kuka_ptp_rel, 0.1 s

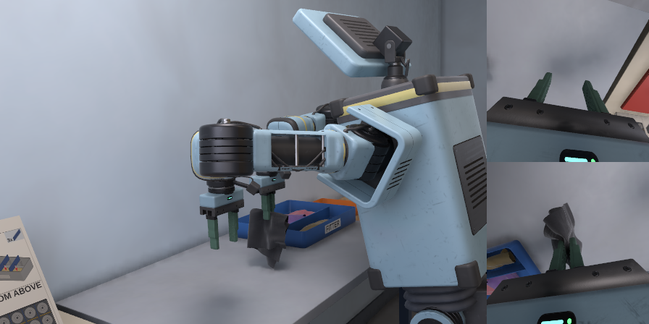R joints 109 5 -100 91 -84 81 -90, 408 49 164, 0 0 -100, 7 100 0, 9. L joints 130 74 -122 130 -88 81 -127, 338 340 174, 0 0 -100, 1 100 0, 60. Torso joints 497. Base. Camera -451 1272 534, 60 -78 -14, -79 -60 -5

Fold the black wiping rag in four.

R: PTP_REL {A1 0.00, A2 0.79, A3 0.22, A4 -1.72, A5 0.28, A6 0.48, A7 -2.66}
R: GRIP(4.6)
